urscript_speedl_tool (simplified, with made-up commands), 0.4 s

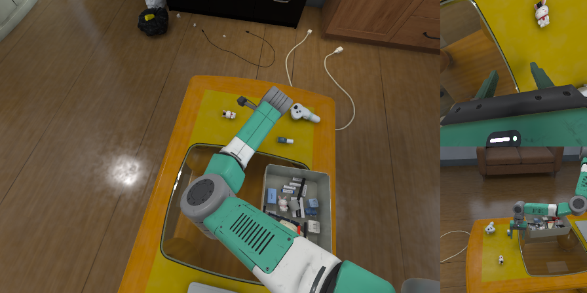R 110 729 391, -21 97 12, 37 -4 93, 68. Base. Camera 851, 0 91 41, 100 0 0

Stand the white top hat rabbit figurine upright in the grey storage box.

speedl(in_tool([0.124, 0.133, 0.126, -0.10, 0.42, 0.27]), a=5)
rq_move(128)
set_base([0.000, 0.000, 0.000])
